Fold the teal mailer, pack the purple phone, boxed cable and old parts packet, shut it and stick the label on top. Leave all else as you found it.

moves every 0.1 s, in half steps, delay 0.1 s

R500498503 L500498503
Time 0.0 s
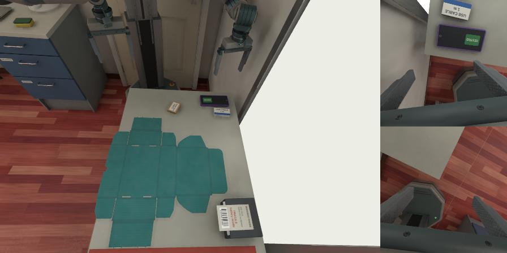C556 R426631429500600500405500468128e341564432 L561641431500600500405500468128e571596513

hold
R502498506502502499500
R505498511503502498500
R509498519508506497500
R513498525511508495500e503496498
R517498534514512492500e503496498
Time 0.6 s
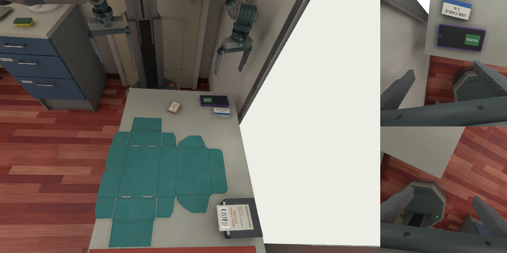C556 R427631432502600504404503471128e341565432 L561641431500600500405500468128e571596513

R521496539519514491500e502492496
R525494548523516491500e502494496
R532488554526520488500e502492496
R536484560531524488500e502490496
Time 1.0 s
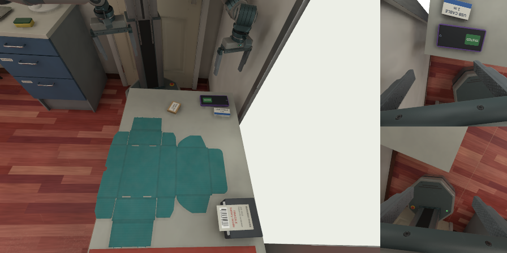C556 R431630437507599513403510478128e341563431 L561641431500600500405500468128e571596513

R540478565533528488500e502490496
R545472569539532489500e502492496
R550464572543534488500e505494496
R554456574547538490500e502494496
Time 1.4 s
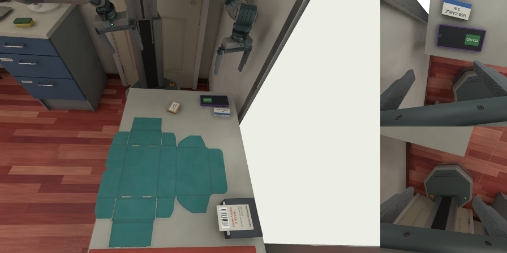C556 R439626449518593533402519501128e341562431 L561641431500600500405500468128e571596513

R557446572550542491500e502490496
R561436570554546493500e502490496
R564426565560550494500e500488497
R570416558565552497500e502490496
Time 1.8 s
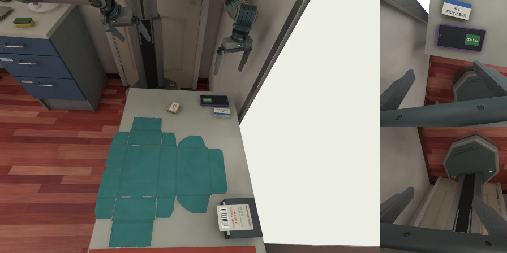C556 R449617461533578552407519532128e342560430 L561641431500600500405500468128e571596513

R574408547569556499500e502488496
R576400534572558504500e502490496
R579396520576560506500e502488496
R580392504580562511500e502490496
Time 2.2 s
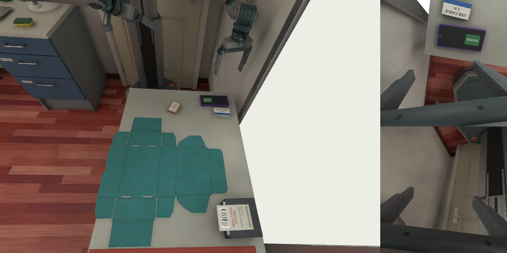C556 R462601467552554565423497564128e342557429 L561641431500600500405500468128e571596513

R581392486584564513500e500490497
R580392464586564516500e502490496
R579398445590564519500e502488496
R575406426594564521500e502488496
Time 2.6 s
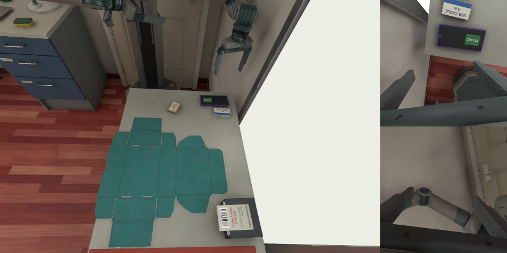C556 R475583462573528562453455576128e342554428 L561641431500600500405500468128e571596513

R572416408598566523500e500490497
R563432393599566524500e499490498
R555448378600566526500e499490498
R545468368602564527500e500488497
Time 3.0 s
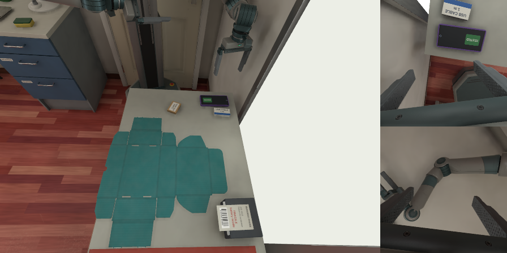C556 R486572448589511545483417554128e342552428 L561641431500600500405500468128e571596513

R533488362604564528500e503492498
R522508360604564528500e500488497
R512526363606564527500e502486496
R499544370607564528500
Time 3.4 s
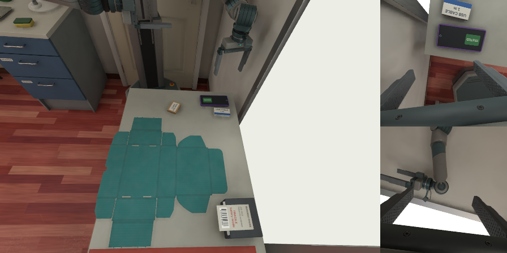C556 R491570425599508515509400497128e342549427 L561641431500600500405500468128e571596513

R490556381608566530500
R484566400611566530500e511480492
R480570425611566530500
R478570452607566531500
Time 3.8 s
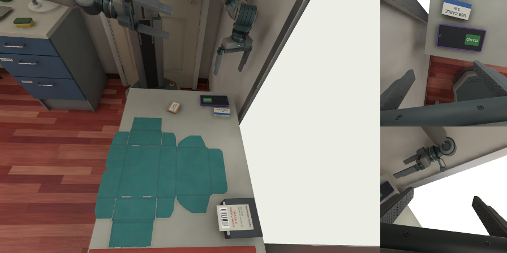C556 R490581403595528485509431428128e343546426 L561641431500600500405500468128e571596513

R474566477600564531500e528468484
R467566499592562532500e533464484
R459562515585562532500e533458484
R452560530579560534500
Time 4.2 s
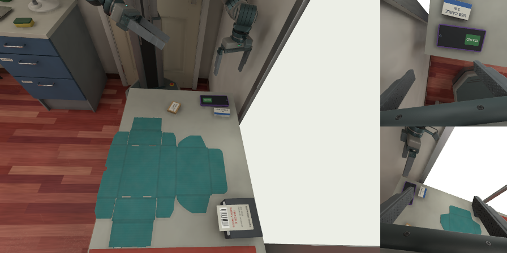C556 R485593401580555476484481403128e347541424 L561641431500600500405500468128e571596513

R444554538573560536500
R437550546566558536500e531468488
R432542552560556538500e531464488
R428536555553554538500e529466489
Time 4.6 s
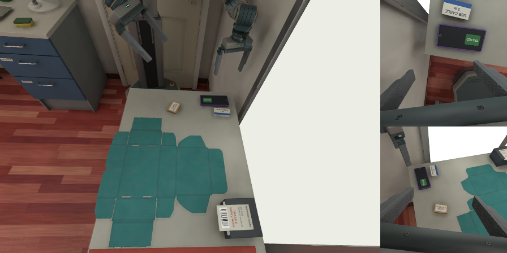C556 R476601406562576478456510411128e351535422 L561641431500600500405500468128e571595513

R425528557547550537500e527468490
R426520559541548537500
R425514557534544537500
R427510553529542536500
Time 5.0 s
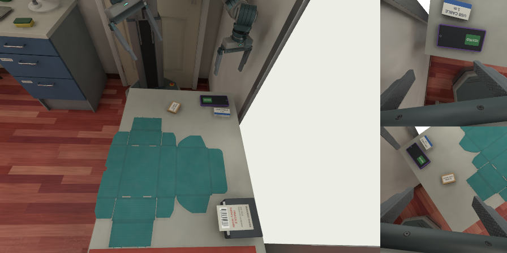C556 R464606415539591487429520432128e355530421 L561641431500600500405500468128e571595513

R430504551525538534500
R435500547521534532500
R441494541517528530500
R445492537514524527500
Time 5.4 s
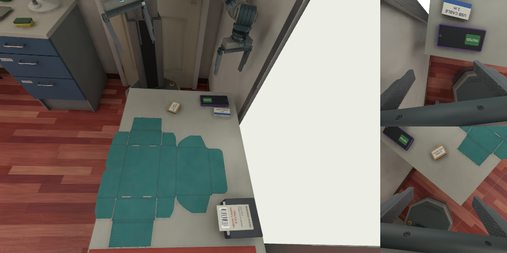C556 R452606424516599494412512454128e357526420 L561641431500600500405500468128e571595513

R452492532511522522500
R460492527509518519500
R468492521506514515500
R475492516504510512500
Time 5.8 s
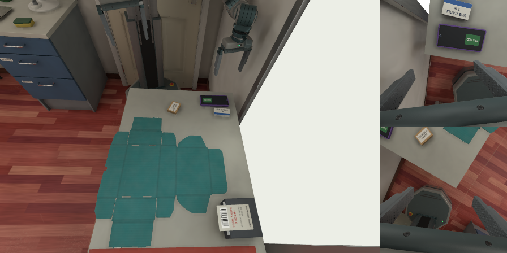C556 R444605429504600499406503465128e359524420 L561641431500600500405500468128e571595513

R484494512501506509500
hold
hold
hold
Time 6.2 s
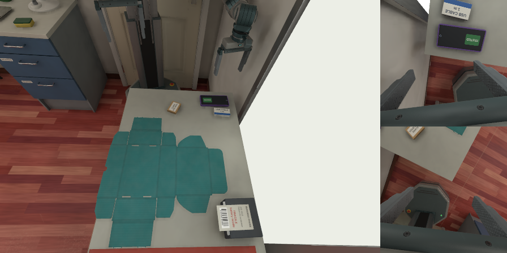C556 R443605430500600500405500468128e359523420 L561641431500600500405500468128e571595513

hold
hold
R497498502
hold
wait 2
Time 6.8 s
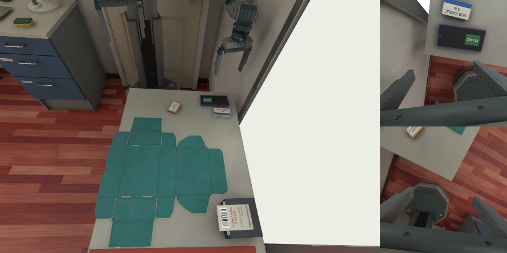C556 R442605430500600500405500468128e359523420 L561641431500600500405500468128e571595513

L463478510e512488493
L428458520e525470490
L398440527e534454485
R498496504 L392436532e534440478
R506502501 L495510504
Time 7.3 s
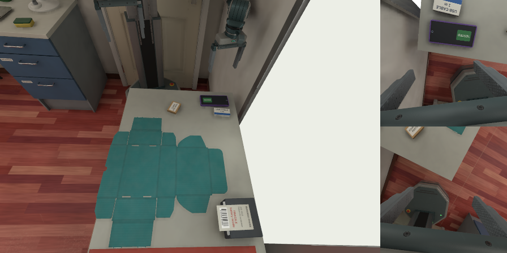C556 R441604430500600499405500468128e359523420 L554637433501600500405501468128e573593513

R506504501 L495510504
hold
hold
L495502504
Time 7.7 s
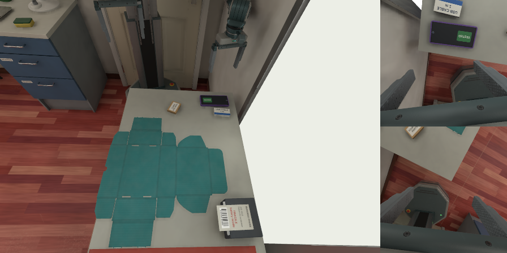C556 R442605430500600500405500468128e359523420 L554637433500600500405500468128e573593513

hold
hold
L498500504
hold
hold
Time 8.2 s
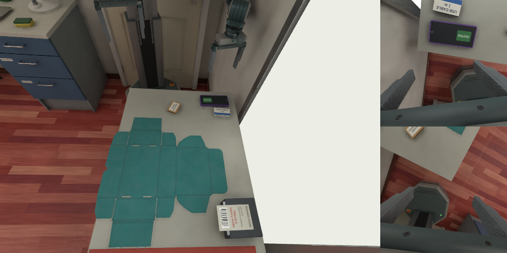C556 R442605430500600500405500468128e359523420 L553638433500600500405500468128e573594513

B500499501
B500493505
B501482512
B503468521
B504456529
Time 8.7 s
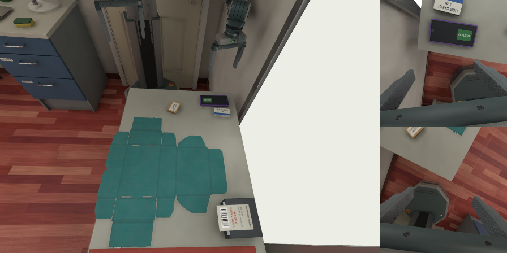C556 R442605429500600499406499465128e358523415 L553638435499600500406499466128e568594515

B505446535
B506439539
B507435542
B507435543
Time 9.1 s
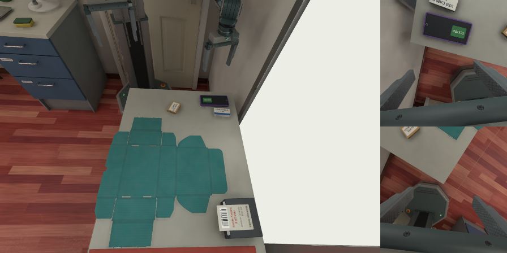C556 R432605418500600500411500455128e352523396 L542638437500600500411500455128e550594519

B506437542
B506442539
B505449534
B504459527
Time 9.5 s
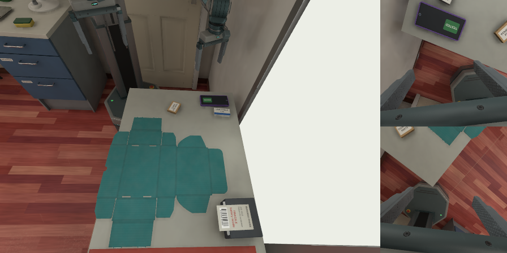C556 R427605409500600500416500446128e349523377 L534638439500600500416500446128e532594521

B502471519
B501484511
B501494505
B501496503
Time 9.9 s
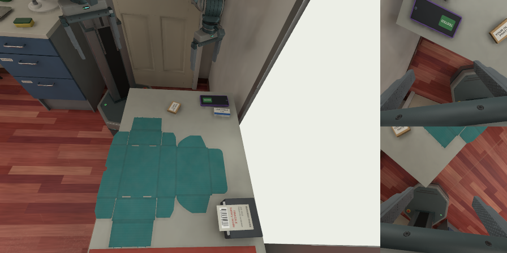C556 R424605404500600500419500441128e348523370 L529638439500600500419500442128e525594522

B502491506
B504484510
B506478514
B507473516
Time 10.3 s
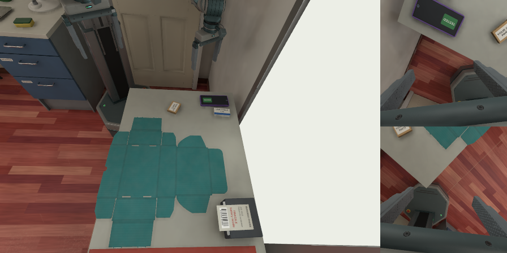C556 R425605402500600499421500439128e348523365 L529638440500600500420500440128e522594521

B508468520
B509463523
B511459527
B512455530
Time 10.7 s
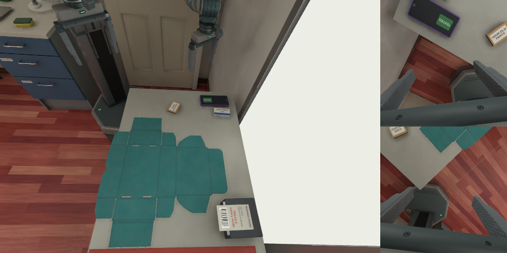C556 R423605394500600500424500435128e349523351 L525638438500600500424500435128e512594518

B514451532
B515446534
B516443537
B517439540
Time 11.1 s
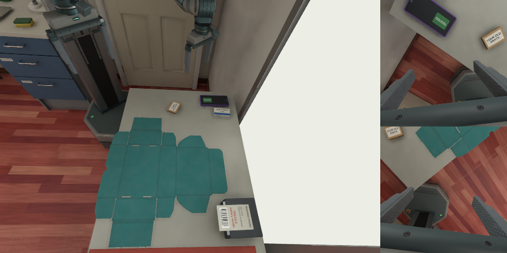C556 R422605381500600500431500428128e353523331 L519638434500600500430500428128e498594513

B518436541
B518434543
B519432545
B520430546
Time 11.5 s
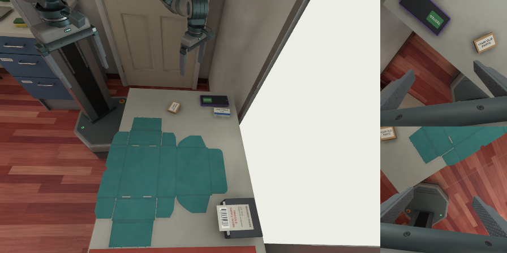C556 R422605362500600500441500419128e360523306 L511638429500600500441500419128e482594505

B521427547
L499498498 B521426547
B522426548
B522426548
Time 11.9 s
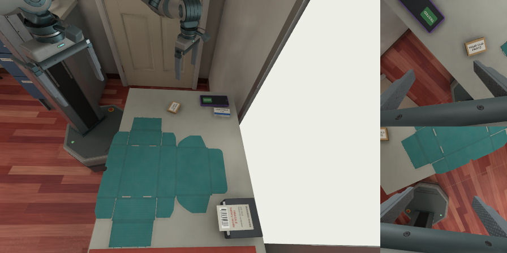C556 R426605344500600500453500412128e372523280 L505638422500600500452500412128e465594493

B522426549
B521426549
B521426548
B520427547
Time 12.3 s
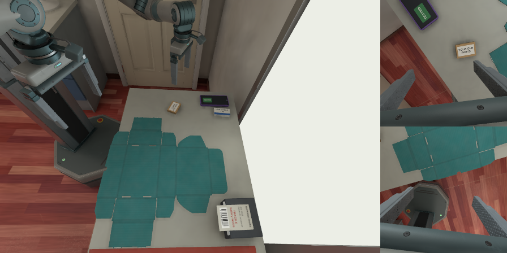C556 R432605326500600500466500406128e387523255 L499638415500600500465500406128e449594480

B520429546
B520432545
B519434543
B518436541
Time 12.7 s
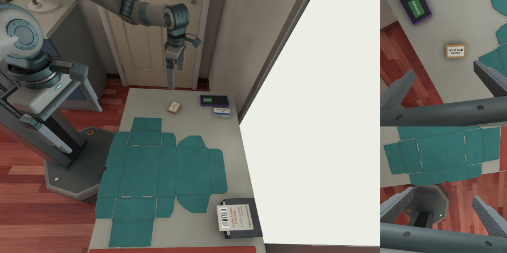C556 R438605312500600500477500403128e405523234 L495638407500600500476500403128e436594465

B517439539
B516442538
B515446535
B513450532
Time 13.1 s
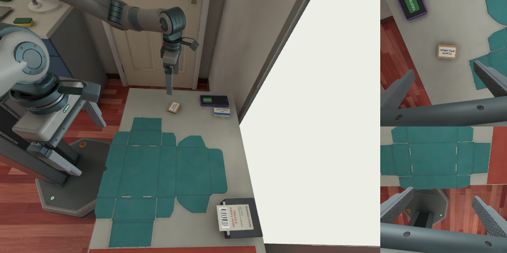C556 R447605297500600500489500401128e421523218 L491638399500600500489500401128e427594451

B512455529
B511459527
B510463524
B508468521
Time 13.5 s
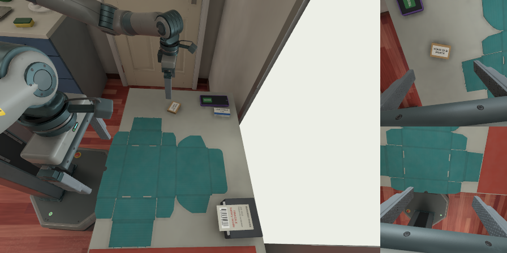C556 R453605290500600500496500400128e434523208 L490638395500600500496500400128e422594441

B507473518
B506479514
B504484510
B502489507
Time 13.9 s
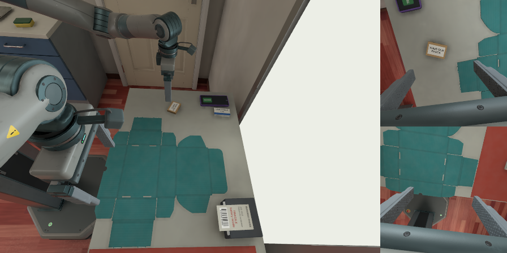C556 R458605285500600500501500400128e442523203 L489638392500600500501500400128e419594435

hold
hold
hold
hold
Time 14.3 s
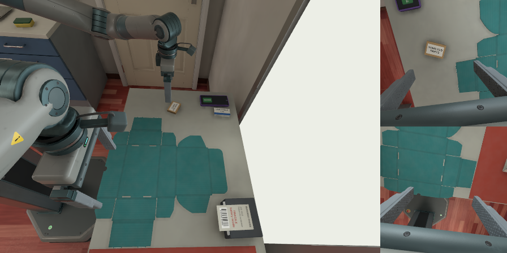C556 R458605284500600500502500400128e443523202 L489638391500600500502500400128e419594434

hold
hold
hold
hold
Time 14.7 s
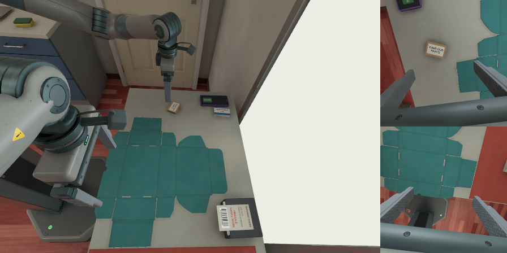C556 R458605285500600500502500400128e443523202 L489638391500600500502500400128e419594434

hold
hold
R497500500
R497504500
R497510500e501514502 L497496500e508506497
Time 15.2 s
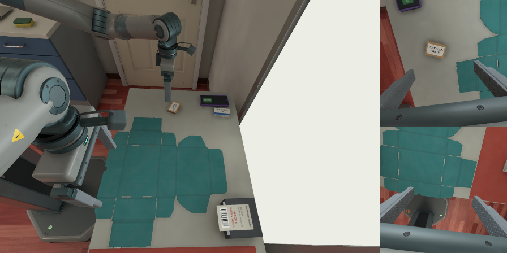C556 R458605285500600500502500400128e443523202 L489638391500600500502500400128e419594434

R497516500e501520502 Le509510499
R497522500e501526502 Le512516499
R499526498e501530502 Le513518498
R497532500e501536502 Le513520498
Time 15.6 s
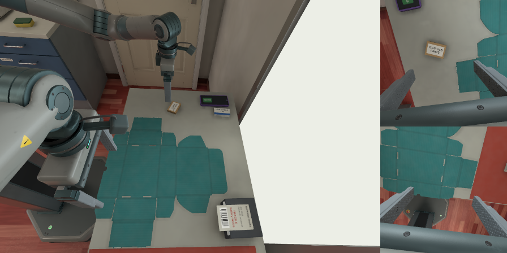C556 R458610285500600500502500400128e443527202 L489638391500600500502500400128e420596434

R497536500e501542502 Le515524497
R497540500e501546502 Le518526497
R497546500e501550502 Le519526499
R499548498e501552502 L499496498e522518506
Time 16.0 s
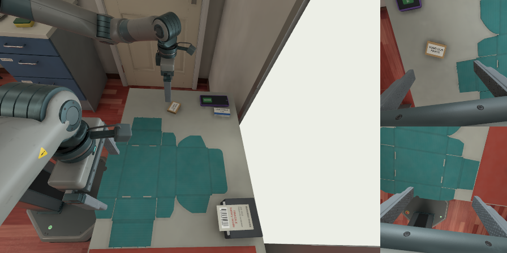C556 R458616285500600500502500400128e443534202 L489638391500600500502500400128e422600435

R499552498e501554502 Le522510514
R498554501e501558502 Le521504519
R498554501e501558502 Le521502519
R497556500e501560502 Le520502517
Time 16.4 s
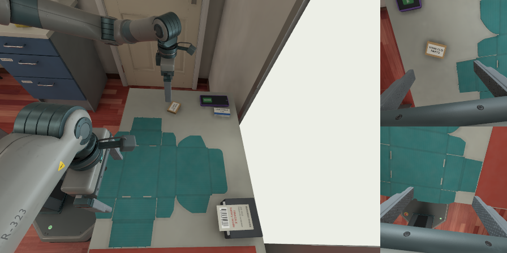C556 R458625285500600500502500400128e443543202 L489638391500600500502500400128e425602438

R497556500e501558502 Le520502517
R497556500e501558502 Le519502516
R497552500e501558502 Le518504514
R497550500e501556502 L497498500e518506511
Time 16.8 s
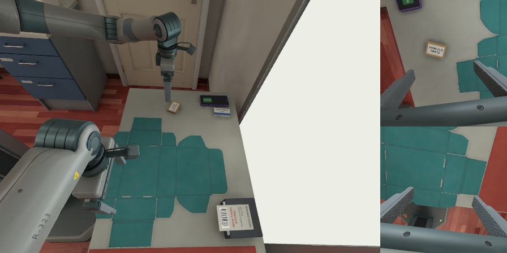C556 R458635285500600500502500400128e443553202 L489638391500600500502500400128e428602441

R497548500e501554502 Le516508508
R497544500e501550502 Le515506507
R499540498e501546502 Le514504505
R499536498e501540502 L497498500e511504505
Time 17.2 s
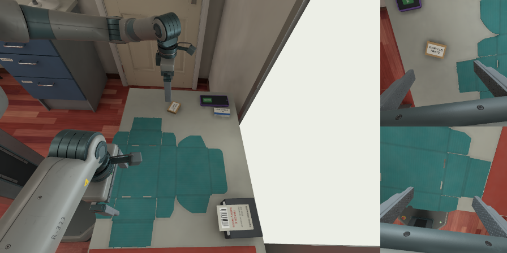C556 R458643285500600500502500400128e443561202 L489638391500600500502500400128e430603443

R499532498e501536502 L497500500e510504503
R497526500e501530502 Le508502501
R497520500
R497514500e501518502 Le504502499
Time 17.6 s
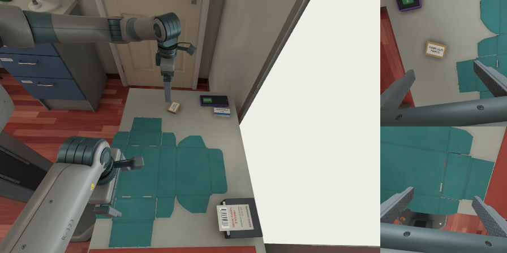C556 R458648285500600500502500400128e443566202 L489638391500600500502500400128e431604444

hold
hold
hold
hold
L473506460e506488498
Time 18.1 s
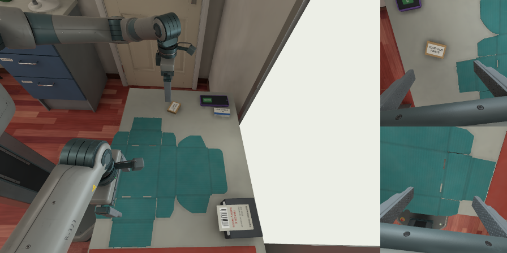C556 R458649285500600500502500400128e443567202 L489638391500600500502500400128e431604444

L448516422e510472500
L426522388e518458494
L420522380e525450487
L418522377e532444476
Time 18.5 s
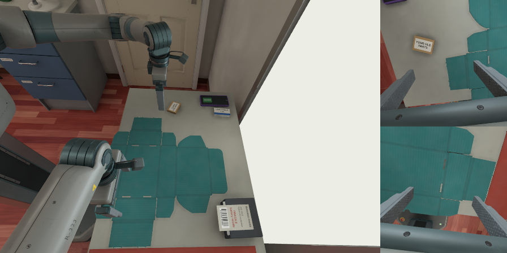C556 R458649285500600500502500400128e443567202 L479641377500600501502501400128e433598443

L419524378e539446465
L419524378e544466445
L417524380e545494433
L416524378e546518420
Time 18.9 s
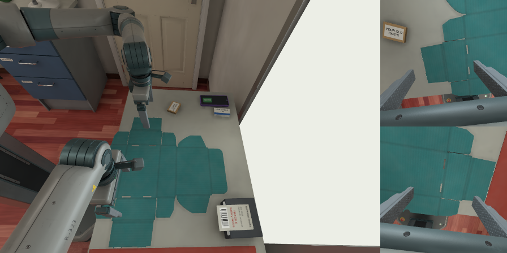C556 R458649284500600500502500400128e443567202 L466645357500600501502501400128e440591436

L421522384e544524414
L443516418
hold
hold
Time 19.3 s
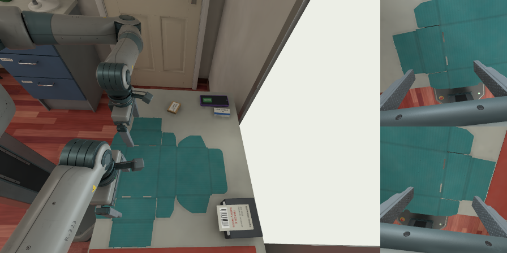C556 R458649284500600500502500400128e443567202 L456648341500600501502501400128e446594424

hold
L498498501
hold
hold
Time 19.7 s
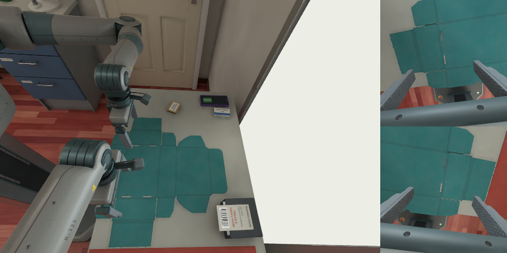C556 R458649284500600500502500400128e443567202 L456648341500600500502500400128e446594424

hold
L497498500
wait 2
R504534502 L507532502500498500500
R512568503 L516568505
R518598504 L521598509
